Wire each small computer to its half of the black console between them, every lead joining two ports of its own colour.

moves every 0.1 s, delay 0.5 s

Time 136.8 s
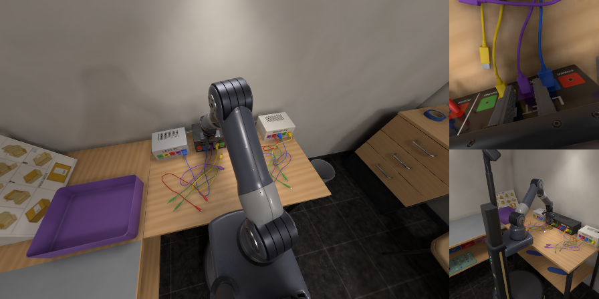C553 R479677388497599514402500482034e504556329 E488553

R513499479498541502500
R513499478499540502500
R512500478499539502500
R512501478499540502500
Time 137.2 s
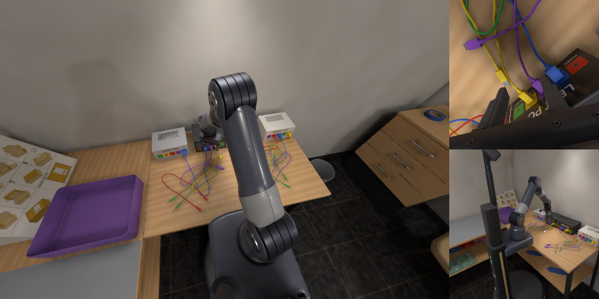C553 R483673379504599511407500536050e505551324 E488553

R512502479499540502500
R511505481500540502500
R509511485501539502500
R507515488500537502500
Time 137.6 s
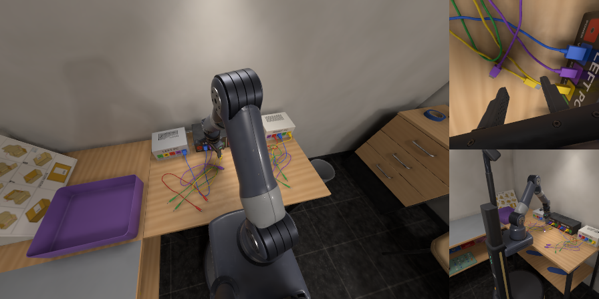C553 R488673370506600505445499583050e507547321 E488553

R504515493500524502500
R501512498501512501500
R500506500
hold
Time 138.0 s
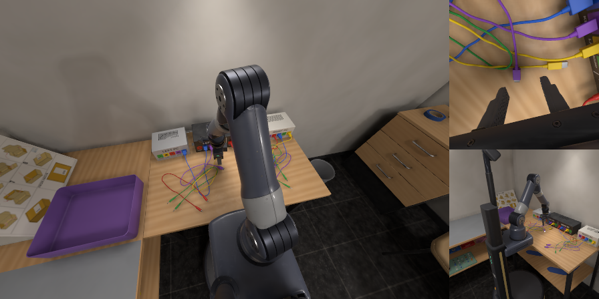C553 R493674361504600501503499600050e510545319 E488553

hold
R498510500500491501475
R495521501500484502500
R496523501500488501500
